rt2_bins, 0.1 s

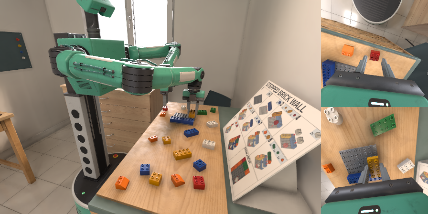R 626 3 62, 1 0 -100, 100 -3 1, 31. L 441 107 60, 1 0 -100, -12 99 0, 44. Base. Camera 690 -795 406, -28 89 -37, 96 30 -1

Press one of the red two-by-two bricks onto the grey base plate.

0 128 128 124 128 128 128 255 128 128 128 128 128 128 154 128 128 128
